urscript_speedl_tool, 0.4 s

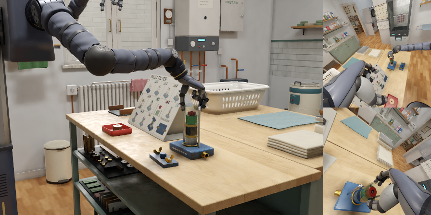R 121 250 1318, -1 100 -2, 97 2 24, 49, tips 18 10 124, 24 74 125, 6 74 125, -10 43 56, -22 41 51. L -230 -157 1638, -8 94 -34, -97 0 23, 47, tips 15 -4 125, 15 -89 126, 6 -43 74, -10 -40 66, -21 -39 59. Camera 436, 0 19 98, 100 0 0

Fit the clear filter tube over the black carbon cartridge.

speedl(in_tool([0.000, 0.000, 0.030, 0.00, 0.00, 0.00]), a=5) # right
rq_move(165) # right
set_thumb([0.000, 0.000, 0.000]) # right
set_index([0.000, 0.000, 0.000]) # right
set_middle([0.000, 0.000, 0.000]) # right
set_ring([0.000, 0.000, 0.000]) # right
set_little([0.000, 0.000, 0.000]) # right
speedl(in_tool([0.000, 0.000, 0.000, 0.00, 0.00, 0.00]), a=5) # left
rq_move(129) # left
set_thumb([0.000, 0.000, 0.000]) # left
set_index([0.000, 0.000, 0.000]) # left
set_middle([0.000, 0.000, 0.000]) # left
set_ring([0.000, 0.000, 0.000]) # left
set_little([0.000, 0.000, 0.000]) # left
